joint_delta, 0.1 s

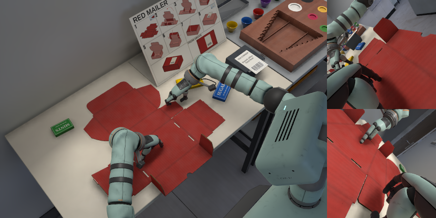R joints 56 35 -23 60 110 -84 -41, 624 -182 13, 10 15 -98, 27 95 18, 25, tips 13 13 91, 13 65 91, 5 37 63. L joints 59 28 -39 79 106 -89 -22, 525 32 12, 0 -2 -100, 3 100 -2, 56, tips 13 9 103, 13 -83 106, 5 -37 62. Torso joints 212. Base. Camera 34 432 1116, 44 -41 -80, -69 -72 -1

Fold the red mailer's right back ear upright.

R490497499506490513498501t500500500i500500500m500501499 L494495496490488505494485t503496500i500511502m500500500 T499 B500500500
